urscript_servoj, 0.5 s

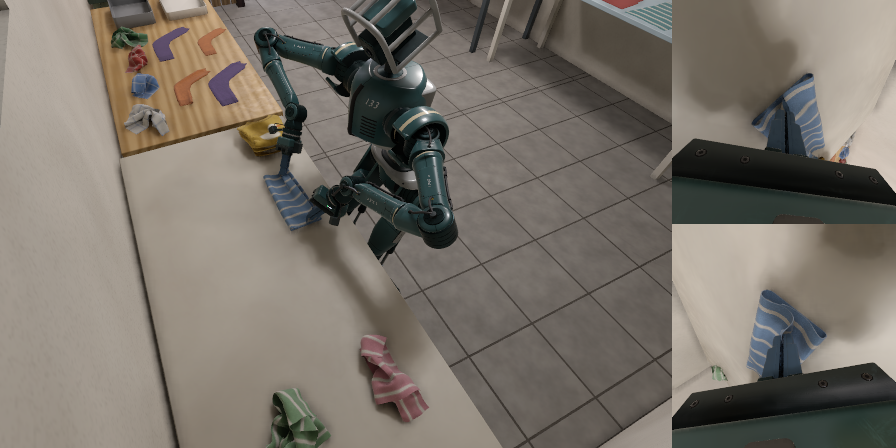R joints 102 47 -125 139 -144 47 -17, 377 -85 895, 46 42 -78, -59 -52 -62, 2. L joints 91 67 -114 142 42 -48 -38, 367 146 894, 47 -40 -79, 60 -51 62, 2. Torso joints 368. Base. Camera 682 944 1879, -29 -57 -77, -90 44 1
servoj([1.7882, 0.8259, -2.1801, 2.4218, -2.5209, 0.8270, -0.2970]) # right
rq_move(250) # right
servoj([1.5906, 1.1701, -1.9929, 2.4814, 0.7266, -0.8313, -0.6695]) # left
rq_move(251) # left
set_torso([0.368])
set_base([0.000, 0.000, 0.0000])

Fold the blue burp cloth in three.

servoj([1.7334, 0.8667, -2.1655, 2.4376, -2.5889, 0.8141, -0.3274]) # right
rq_move(251) # right
servoj([1.5665, 1.1958, -2.0089, 2.4877, 0.6749, -0.7898, -0.6929]) # left
rq_move(252) # left
